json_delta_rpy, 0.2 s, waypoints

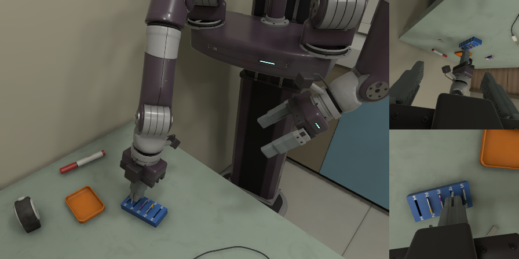R 564 -60 53, 21 -18 -96, 3 -98 19, 2. L 361 169 207, 37 -67 -64, 88 48 0, 94. Camera 863 316 614, -65 -44 -62, -56 83 0

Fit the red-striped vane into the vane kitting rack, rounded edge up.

{"right": {"position": {"x": 0.2, "y": 0.4, "z": -3.0}, "rotation": {"roll": -0.5, "pitch": -0.2, "yaw": 0.0}, "grip": 0.00}, "left": {"rotation": {"roll": 0.0, "pitch": -0.1, "yaw": 0.0}}}
